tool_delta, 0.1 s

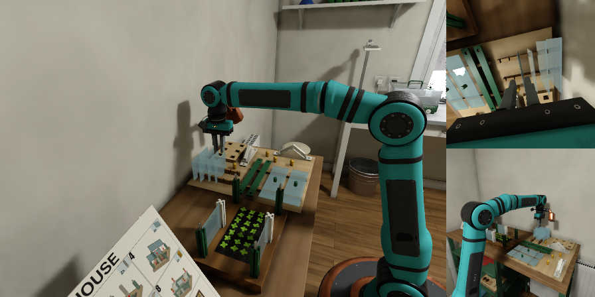R -35 473 884, 1 100 -1, -92 1 40, 18. Camera 620, -2 47 88, 100 4 0

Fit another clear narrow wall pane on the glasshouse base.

R500502528501500500500
